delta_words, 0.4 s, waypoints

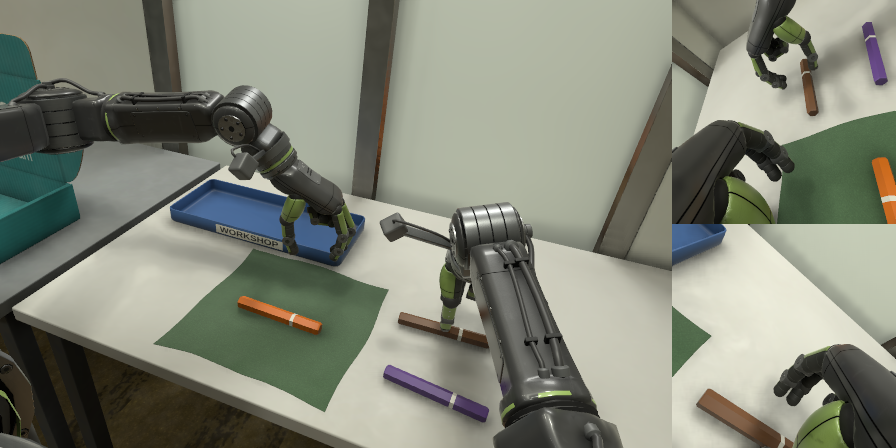R 194 452 521, 0 100 1, 32 -1 95, 46, tips 15 17 124, 24 78 125, 6 77 125, -10 40 66, -21 39 60. L -7 407 592, 0 100 0, -100 0 2, 47, tips 15 -16 124, 24 -77 125, 6 -78 125, -10 -40 66, -22 -40 59. Base. Camera 499, 3 52 85, 100 -6 0

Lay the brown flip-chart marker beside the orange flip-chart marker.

R right 4 down 35 near 1 open 1t500500500i500500500m500500500r500500500l500500500 L right 0 open 1t500501500i500499499m500500500r500500499l500500499 B500500500
